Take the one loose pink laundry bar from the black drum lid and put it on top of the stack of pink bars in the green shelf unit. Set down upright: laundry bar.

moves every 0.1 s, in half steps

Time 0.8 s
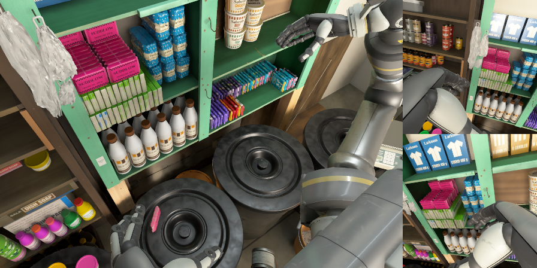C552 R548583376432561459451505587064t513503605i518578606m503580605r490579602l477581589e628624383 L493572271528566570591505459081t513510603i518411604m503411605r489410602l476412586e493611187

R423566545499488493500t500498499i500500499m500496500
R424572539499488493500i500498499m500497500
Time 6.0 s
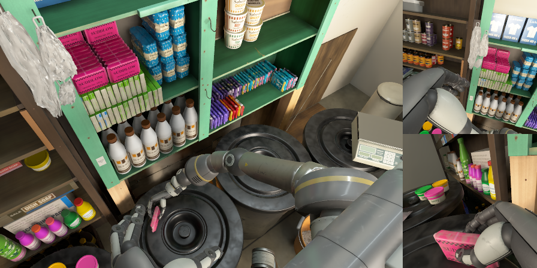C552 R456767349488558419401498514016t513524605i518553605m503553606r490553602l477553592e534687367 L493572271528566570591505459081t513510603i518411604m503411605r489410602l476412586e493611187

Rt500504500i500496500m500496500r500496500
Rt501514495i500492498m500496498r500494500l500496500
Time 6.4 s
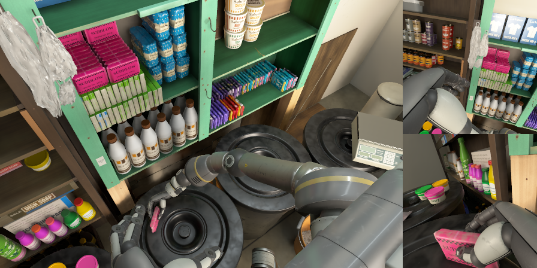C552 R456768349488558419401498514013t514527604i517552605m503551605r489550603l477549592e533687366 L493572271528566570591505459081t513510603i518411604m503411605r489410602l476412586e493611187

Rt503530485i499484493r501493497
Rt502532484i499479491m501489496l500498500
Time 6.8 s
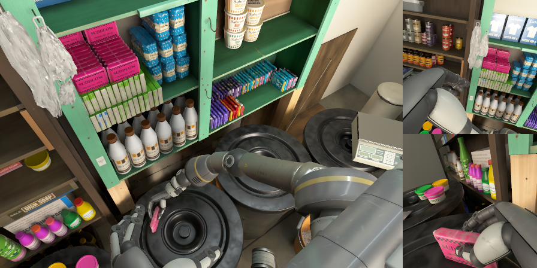C552 R456768349488558419401498514012t515526604i521551605m504550605r490549602l477548592e533687366 L493572271528566570591505459081t513510603i518411604m503411605r489410602l476412586e493611187

Rt500529486i495484493m500492496r500496498l501498499
Rt498523491i499487495m500494498r500497499l500498500
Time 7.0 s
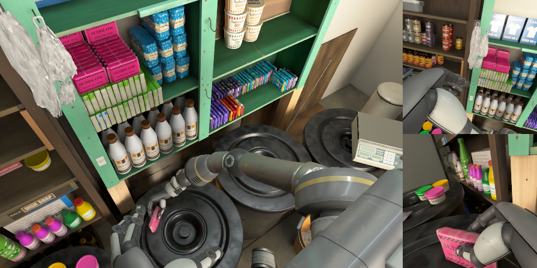C552 R456767349488558419401498514012t515527604i516552605m503550605r489548602l477547591e533687366 L493572271528566570591505459081t513510603i518411604m503411605r489410602l476412586e493611187

Rt498518493i503489496m500496498r500499500l500499500
Rt497516494i500490496
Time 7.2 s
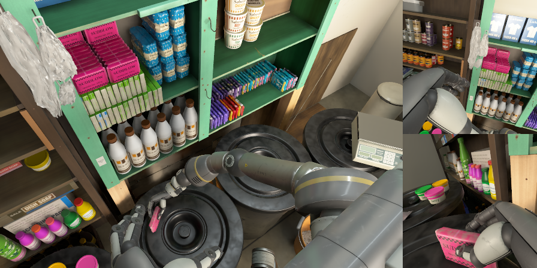C552 R456768349488558419401498514013t515526604i518552606m503550605r489548602l477546592e533687366 L493572271528566570591505459081t513510603i518411604m503411605r489410602l476412586e493611187

R502502501t496514495i500491497m500497498
Ri500490497
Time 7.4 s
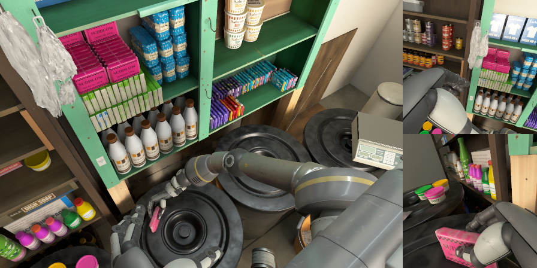C552 R456768349488558419401498514013t514526604i518552605m503551605r489548602l477547592e534687366 L493572271528566570591505459081t513510603i518411604m503411605r489410602l476412586e493611187

Rt498521492i500487495m501495498r501497499
Rt499526489i499485494m501493497
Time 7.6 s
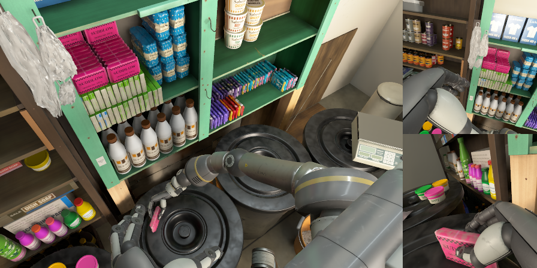C552 R456768349488558419401498514013t514526604i518551605m503550605r489548602l477547592e534687366 L493572271528566570591505459081t513510603i518411604m503411605r489410602l476412586e493611187

Rt499527488i499484494
R499488502t499529487l500499500
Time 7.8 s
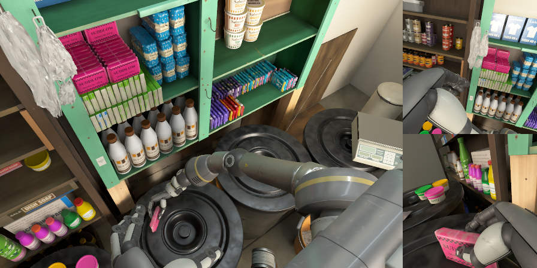C552 R456768349488558419401498514012t514526604i518551605m504550605r490548602l477547592e534687366 L493572271528566570591505459081t513510603i518411604m503411605r489410602l476412586e493611187

R499462502
R495428506501504498500t499528488r500496498
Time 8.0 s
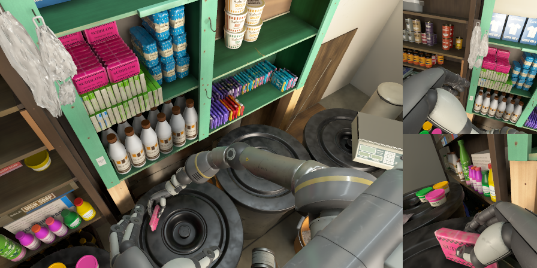C552 R456763349487558419401499514012t514526604i518551605m504550605r490549602l477547592e534683370 L493572272528566570591504459081t513510603i518411604m503411605r489410602l476412586e493611187

R495402511502510496500t499526489m500494498l501499499
R495388515502516496500t498525490i499486495
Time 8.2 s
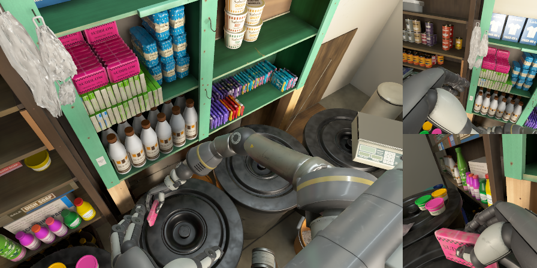C552 R455751351484559421402500519013t514526604i518551605m503550605r489548602l477547592e538674379 L493572271528566570591505459081t513510603i518411604m503411605r489410602l476412586e493611187

R494386517502520496500t498523491i499487495m500495498r501497499
R493388519502522496500t498522492i499488495r501498499
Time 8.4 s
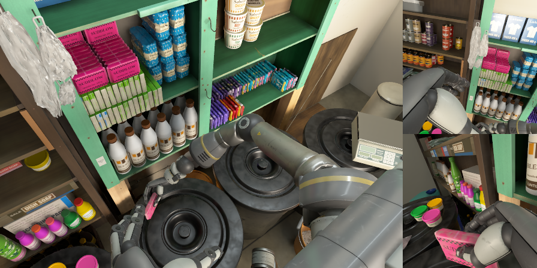C552 R454739353479560423404501527013t513525604i518551605m503550605r490549602l477547591e543665386 L493572271528566570591505459081t513510603i518411604m503411605r489410602l476412586e493611187

R492388521500524496500t497520493i499489496m500496499
R493388523500526496500t497519493r500498499
